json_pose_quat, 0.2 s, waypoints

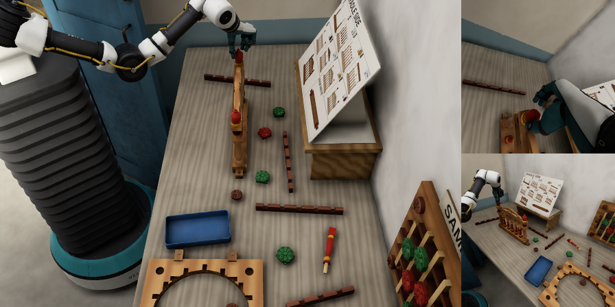R 650 -277 254, 1 0 -100, 95 31 1, 40, tips 17 13 126, 23 68 126, 6 68 125, -10 40 66, -22 39 59. Base. Camera 14 -1303 1024, 33 60 -73, 84 -54 -6
{"arm": {"position": [0.650, -0.277, 0.254], "rotation": [0.001, 0.585, 0.811, 0.003], "gripper": 0.040, "thumb": [0.017, 0.013, 0.126], "index": [0.023, 0.068, 0.126], "middle": [0.006, 0.068, 0.125], "ring": [-0.010, 0.040, 0.066], "little": [-0.022, 0.039, 0.059]}, "base": [0.000, 0.000, 0.000]}

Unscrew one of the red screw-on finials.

{"arm": {"position": [0.651, -0.277, 0.255], "rotation": [0.003, 0.585, 0.811, 0.005], "gripper": 0.024, "thumb": [0.013, 0.032, 0.123], "middle": [0.006, 0.068, 0.126], "ring": [-0.010, 0.040, 0.065], "little": [-0.021, 0.039, 0.058]}}
